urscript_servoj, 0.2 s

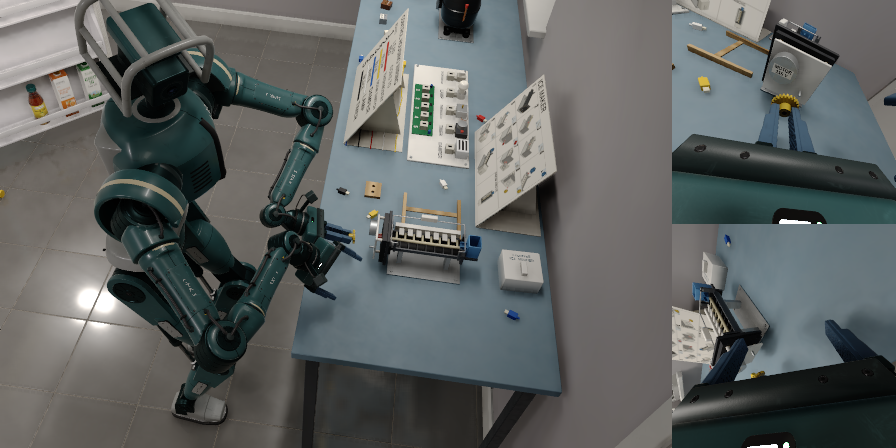R joints 62 44 -89 123 21 -68 -47, 474 -98 111, 68 20 -71, -44 -66 -61, 106. L joints 71 15 -122 109 -6 -101 -49, 465 55 80, 94 9 -32, 14 -98 13, 15. Torso joints 424. Base. Camera 494 -992 1371, -4 64 -76, 99 13 6
servoj([1.0897, 0.7682, -1.5512, 2.1388, 0.3615, -1.1822, -0.8265]) # right
rq_move(9) # right
servoj([1.2361, 0.2639, -2.1350, 1.9094, -0.0975, -1.7648, -0.8580]) # left
rq_move(221) # left
set_torso([0.424])
set_base([0.000, 0.000, 0.0000])

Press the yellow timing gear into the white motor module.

servoj([1.2735, 0.2325, -2.1840, 1.8682, -0.1043, -1.6785, -0.9433]) # left
rq_move(254) # left
set_base([0.000, 0.000, 0.0002])
